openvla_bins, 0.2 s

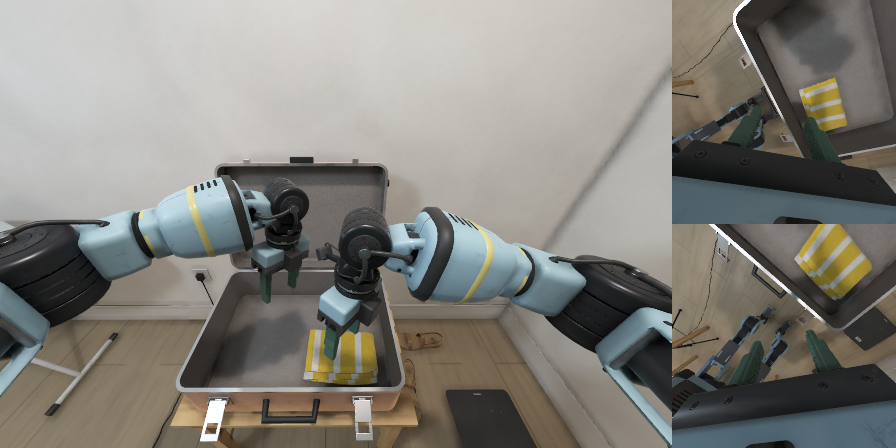R 12 205 403, -13 90 42, 62 -26 74, 60. L -125 144 496, -15 90 41, 62 -24 75, 60. Base. Head 0 34. Camera 800, 0 -82 -57

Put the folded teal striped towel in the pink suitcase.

111 136 115 127 149 144 138 123 128 125 127 149 143 138 128 128 128 128 128
